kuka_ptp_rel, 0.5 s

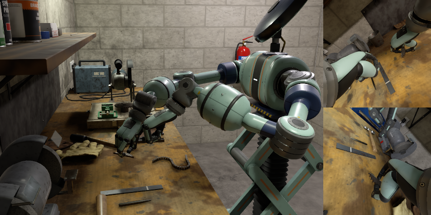R joints 84 -7 -89 49 70 -49 4, 680 159 916, 19 -10 -98, 59 81 3, 9, tips 18 30 107, 18 62 108, 7 45 62, -10 43 56. L joints 66 57 -53 109 55 -82 44, 590 297 998, 2 0 -100, -100 -1 -2, 0, tips 33 -78 95, 28 -109 121, 5 -40 64, -10 -37 59. Torso joints 373. Camera 708 1219 1380, -15 -95 -26, -99 15 0

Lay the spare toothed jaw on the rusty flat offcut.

R: PTP_REL {A1 3.61, A2 18.85, A3 -2.55, A4 27.43, A5 -7.78, A6 -5.56, A7 19.92}
R: GRIP(0.0)
R: SET_thumb({thumb_x -0.2, thumb_y 3.9, thumb_z -1.8})
R: SET_index({index_x 1.0, index_y -4.0, index_z -2.9})
L: PTP_REL {A1 -0.01, A2 0.10, A3 0.07, A4 0.04, A5 0.08, A6 0.03, A7 -0.04}
